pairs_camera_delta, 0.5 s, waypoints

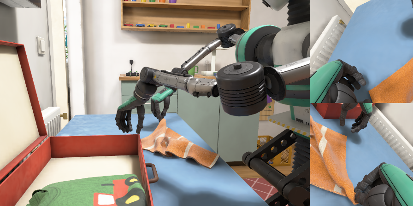R 28 67 1072, 0 99 16, -89 8 -46, 0, tips 16 45 123, 22 55 127, 5 40 122, -13 47 121, -28 49 109. L -77 96 877, 1 99 15, 77 9 -63, 28, tips 15 -26 124, 21 -68 125, 4 -68 125, -13 -69 122, -28 -71 109. Base. Camera 304, 1 -99 -17

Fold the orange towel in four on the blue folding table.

R: position x=+0 y=+0 z=+0 thumb thumb_x=+5 thumb_y=+36 thumb_z=-22 index index_x=-4 index_y=-26 index_z=-12 middle middle_x=+0 middle_y=-4 middle_z=-3 ring ring_x=+0 ring_y=+0 ring_z=+0 little little_x=+0 little_y=+0 little_z=+0 | L: position x=-6 y=+22 z=+9 rotation rx=-0.1 ry=+0.5 rz=-0.1 grip=+1 thumb thumb_x=+0 thumb_y=+0 thumb_z=+0 index index_x=+0 index_y=+0 index_z=+0 middle middle_x=+0 middle_y=+0 middle_z=+0 ring ring_x=+0 ring_y=+0 ring_z=+0 little little_x=+0 little_y=+0 little_z=+0 | base forward=+0 left=+0 turn_left=+0.0
